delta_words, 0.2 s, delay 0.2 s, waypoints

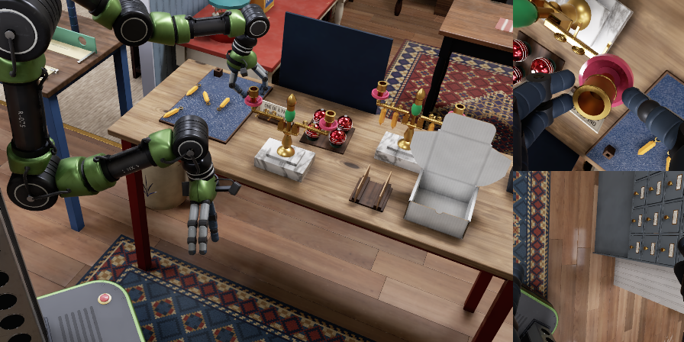R -59 935 826, 10 77 -63, -20 -60 -77, 126, tips 0 -75 146, 12 74 147, -12 74 147. L 40 975 1484, 33 94 0, -94 33 -2, 40, tips 0 29 145, 12 -28 146, -12 -28 147. Base. Camera 1221, 3 66 75, 100 -5 0

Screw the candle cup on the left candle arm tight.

R right 0 ccw 1t500500500i500500500m500500500 L right 1 near 1 tipnear 2 ccw 62 tipleft 1 open 1t500501500i500500500m500500500 B500500500
